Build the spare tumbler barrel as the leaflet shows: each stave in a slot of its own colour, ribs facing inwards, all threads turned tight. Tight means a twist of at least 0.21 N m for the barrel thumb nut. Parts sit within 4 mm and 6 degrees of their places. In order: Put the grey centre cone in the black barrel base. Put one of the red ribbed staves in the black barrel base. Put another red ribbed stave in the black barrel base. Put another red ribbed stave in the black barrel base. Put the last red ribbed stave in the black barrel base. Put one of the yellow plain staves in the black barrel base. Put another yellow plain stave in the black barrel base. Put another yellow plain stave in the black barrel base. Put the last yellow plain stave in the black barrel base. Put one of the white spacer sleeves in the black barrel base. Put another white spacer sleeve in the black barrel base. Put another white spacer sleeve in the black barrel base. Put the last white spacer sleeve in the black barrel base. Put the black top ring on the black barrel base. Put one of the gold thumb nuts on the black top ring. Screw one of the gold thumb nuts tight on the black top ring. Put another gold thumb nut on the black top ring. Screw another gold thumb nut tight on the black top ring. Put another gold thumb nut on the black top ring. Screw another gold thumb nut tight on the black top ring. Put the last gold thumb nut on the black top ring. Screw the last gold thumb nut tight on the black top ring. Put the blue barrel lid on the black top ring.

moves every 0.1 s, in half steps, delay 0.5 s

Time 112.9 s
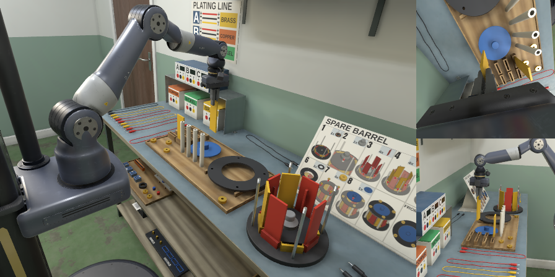C527 R512596517500600500411500455005e455512462

R551464384498522499500
R548466384500520500500
R548464384500520500500
R549464387498522499500
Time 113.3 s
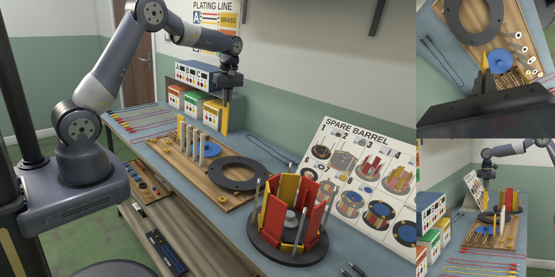C527 R523588492500600500405500470005e456505449

R550466386497522500500
R549466387499522502500
R546468390500520500500
R539470405498518499500
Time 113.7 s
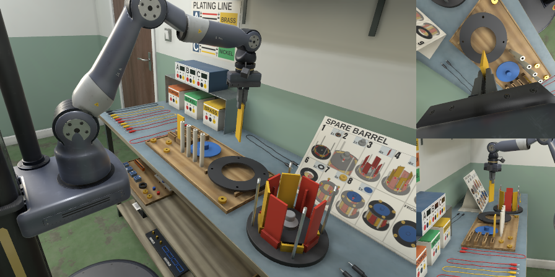C527 R534581467500600500401500486005e458501437

R531476422498514499500
R523482443500510500500
R516488460500508500500
R507494480
